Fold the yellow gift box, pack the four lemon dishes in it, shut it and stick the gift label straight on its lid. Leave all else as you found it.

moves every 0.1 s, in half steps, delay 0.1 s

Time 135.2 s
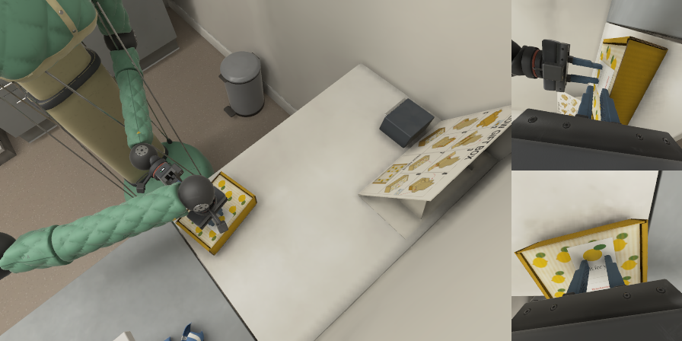C564 R445722317500600500438500422030e325664281 L429716334577518439486598511014e350692487

R483476515 L532480560500500500512
R472474524 L535478558
R464482529e481498495 L535478558500500500510
R474502523 L535480561
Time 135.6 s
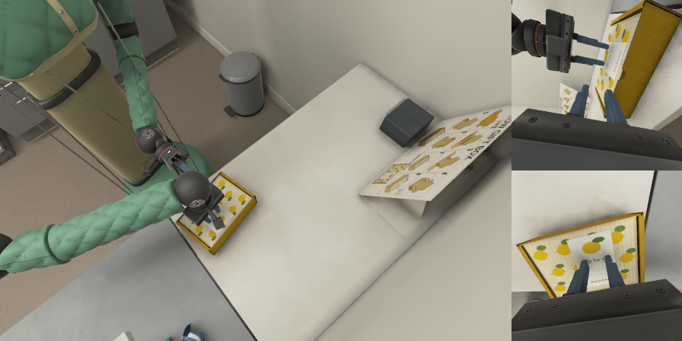C564 R442719320500600500438500422030e323664281 L434712346577518439486598511030e351690498

R490516511 L532480556
R498522504 L522488536
R499516503 L510494513
R494494506 L501498502
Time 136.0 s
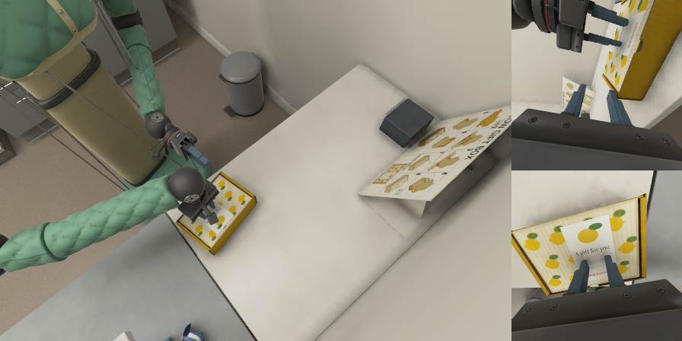C564 R439722323500600500438500422030e321664281 L441708356577518439486598511040e354688508

R487476513
R476474522
R467484527
R475502520
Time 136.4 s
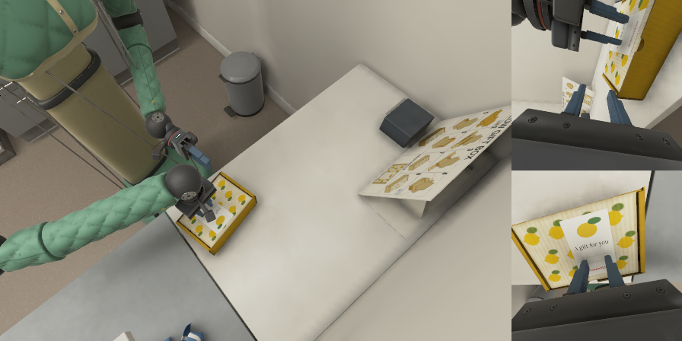C564 R436719325500600500438500422030e317664281 L441708356577518439487598511040e354688508

R490518511
R499526503
R501524502
R501512502
